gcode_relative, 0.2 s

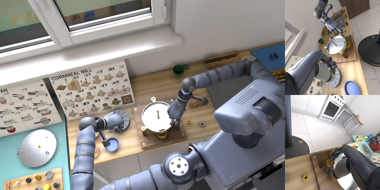R 349 41 119, 1 -1 -100, -43 90 -1, 34, tips 15 22 124, 24 72 125, 7 71 125, -10 40 66, -21 39 60. L 417 340 212, 0 0 -100, -18 98 0, 0, tips 14 -41 119, 24 -49 125, 5 -48 124, -10 -43 55, -22 -42 50. Base. Camera -47 341 1307, 46 -15 -88, -46 -88 -9

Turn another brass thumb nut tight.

T1 G91 G1 X-0.2 Y0.4 Z0.7 A-0.2 B0.1 C21.6 S34.6
T2 G91 G1 X0.0 Y0.0 Z0.0 A0.0 B0.0 C0.0 S0.5
T2 M100 (ring) 0.1 1.3 3.4
T2 M100 (little) 0.4 0.8 2.4
